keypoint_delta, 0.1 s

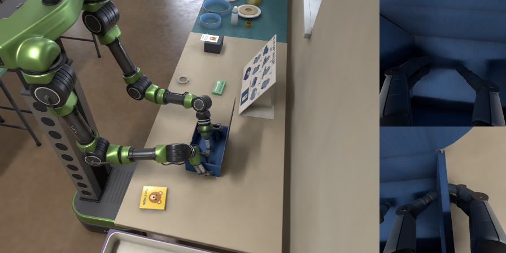R 79 1206 783, 58 80 -15, -26 1 -97, 13, tips 0 -15 143, 12 15 146, -12 15 145. L 109 1219 945, 35 94 0, -24 9 -97, 51, tips 0 36 145, 12 -33 146, -12 -33 146. Base. Camera 1243, -1 75 66, 100 1 0

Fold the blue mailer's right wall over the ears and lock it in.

R500498500498500489504500514t500519491i500478490m500483493 L499510498496504496501498514t500509501i500500500m500500500 B500500500
